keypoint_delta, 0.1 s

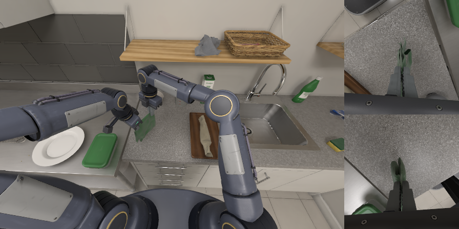R -111 492 455, -7 100 -3, 81 4 -59, 3. L -174 493 361, 10 98 19, -81 -4 59, 3. Base. Head 3 48. Camera 694, 0 74 67, 100 0 0

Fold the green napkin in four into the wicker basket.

R519479496500500502491500506 L508478504505501500496501503 B500500500
